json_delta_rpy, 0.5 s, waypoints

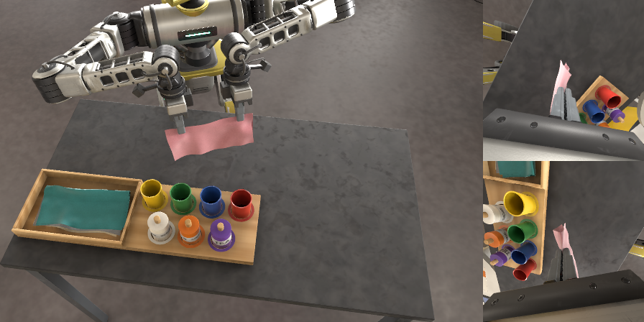R 387 -102 170, 17 1 -99, -98 -4 -17, 2. L 379 66 169, 17 0 -99, 98 5 17, 2. Base. Camera 1088 -93 1003, -55 13 -82, 23 97 0

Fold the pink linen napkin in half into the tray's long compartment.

{"right": {"position": {"x": 0.0, "y": -2.9, "z": 0.1}, "rotation": {"roll": -0.1, "pitch": -0.1, "yaw": 0.1}, "grip": 0.01}, "left": {"position": {"x": -0.5, "y": -2.8, "z": 0.4}, "rotation": {"roll": -0.1, "pitch": 0.0, "yaw": 0.1}, "grip": 0.01}}
